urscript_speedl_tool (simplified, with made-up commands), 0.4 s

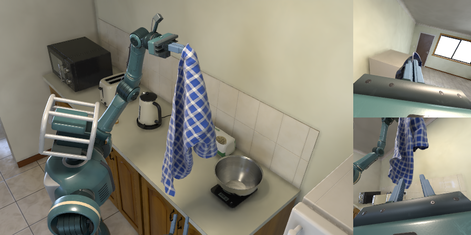R 39 1065 818, 17 -64 75, 94 -12 -32, 40. L 38 418 999, 79 -3 -62, -62 1 -79, 2. Camera 1321, 1 57 82, 100 -2 0

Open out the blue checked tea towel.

right: speedl(in_tool([-0.008, 0.003, -0.040, -0.03, -0.06, -0.04]), a=5)
right: rq_move(163)
left: speedl(in_tool([0.000, 0.000, 0.000, 0.00, 0.00, 0.00]), a=5)
left: rq_move(255)
